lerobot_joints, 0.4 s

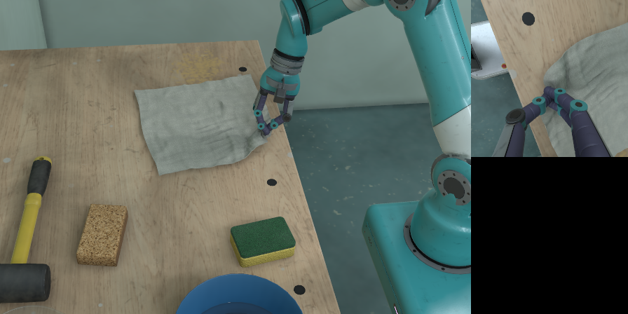R joints 57 29 103 6 60 -75, 324 -286 36, 23 18 -96, 95 -24 18, 0, tips 0 -3 122, 10 -1 123, -10 2 123. Torso joints 533. Camera 553 650 840, -13 -72 -68, -99 14 4
{"j1.pos": 57.1, "j2.pos": 29.5, "j3.pos": 103.2, "j4.pos": 5.9, "j5.pos": 59.8, "j6.pos": -74.7, "grip.pos": 0, "thumb_x.pos": 0.0, "thumb_y.pos": -2.6, "thumb_z.pos": 121.6, "index_x.pos": 9.7, "index_y.pos": -0.9, "index_z.pos": 123.1, "middle_x.pos": -9.7, "middle_y.pos": 2.3, "middle_z.pos": 123.2, "t1.pos": 532.7}

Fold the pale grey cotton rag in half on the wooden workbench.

{"j1.pos": 54.6, "j2.pos": 33.7, "j3.pos": 89.8, "j4.pos": -2.4, "j5.pos": 69.2, "j6.pos": -73.1, "grip.pos": 0, "thumb_x.pos": 0.0, "thumb_y.pos": 9.4, "thumb_z.pos": 115.1, "index_x.pos": 9.7, "index_y.pos": -11.7, "index_z.pos": 117.3, "middle_x.pos": -9.7, "middle_y.pos": -8.1, "middle_z.pos": 118.0, "t1.pos": 532.7}
